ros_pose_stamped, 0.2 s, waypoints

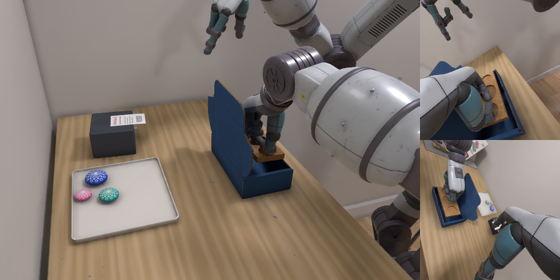R 616 -173 1058, 13 -20 -97, 57 81 -9, 86, tips 21 -14 152, 22 129 153, 8 55 93. L 521 84 879, 0 1 -100, -46 89 1, 0, tips 24 -44 134, 27 -67 136, 9 -56 79. Base. Camera 600 812 1321, 5 -86 -50, -100 -6 1
right_pose: {position: {x: 0.6157, y: -0.1728, z: 1.0577}, orientation: {x: 0.295, y: 0.948, z: -0.077, w: 0.092}}
right_gripper: {position: 0.0855}
right_thumb: {thumb_x: 0.0214, thumb_y: -0.0139, thumb_z: 0.1518}
right_index: {index_x: 0.0219, index_y: 0.1294, index_z: 0.1526}
right_middle: {middle_x: 0.0085, middle_y: 0.0547, middle_z: 0.0931}
left_pose: {position: {x: 0.5214, y: 0.0841, z: 0.8790}, orientation: {x: -0.238, y: 0.971, z: 0.004, w: 0.000}}
left_gripper: {position: 0.0000}
left_thumb: {thumb_x: 0.0238, thumb_y: -0.0443, thumb_z: 0.1343}
left_index: {index_x: 0.0273, index_y: -0.0673, index_z: 0.1363}
left_middle: {middle_x: 0.0086, middle_y: -0.0558, middle_z: 0.0789}
base: {forward: 0.0000, left: 0.0000, turn_left: 0.000}

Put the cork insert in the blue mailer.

right_pose: {position: {x: 0.6149, y: -0.1721, z: 1.0580}, orientation: {x: 0.295, y: 0.948, z: -0.076, w: 0.092}}
right_gripper: {position: 0.0854}
right_thumb: {thumb_x: 0.0212, thumb_y: -0.0135, thumb_z: 0.1519}
right_index: {index_x: 0.0219, index_y: 0.1296, index_z: 0.1525}
right_middle: {middle_x: 0.0080, middle_y: 0.0544, middle_z: 0.0934}
left_pose: {position: {x: 0.5237, y: 0.0793, z: 0.8796}, orientation: {x: -0.238, y: 0.971, z: 0.001, w: 0.003}}
left_gripper: {position: 0.0002}
left_thumb: {thumb_x: 0.0248, thumb_y: -0.0523, thumb_z: 0.1303}
left_index: {index_x: 0.0293, index_y: -0.0593, index_z: 0.1313}
left_middle: {middle_x: 0.0086, middle_y: -0.0559, middle_z: 0.0788}
base: {forward: -0.0001, left: 0.0000, turn_left: 0.000}
